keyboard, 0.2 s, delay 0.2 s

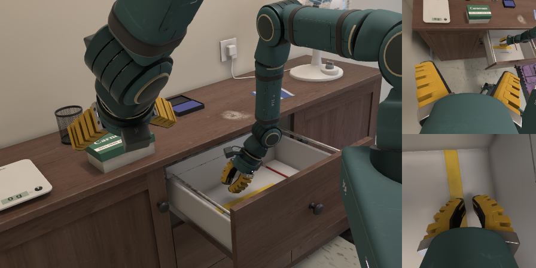R 37 668 1076, -57 82 -3, -51 -32 80, 16. L -131 235 548, -26 67 70, 93 -3 37, 87. Camera 734, -3 42 91, 100 8 0

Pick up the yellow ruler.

R> d36 f2 w28 i7 e3 l1 x7
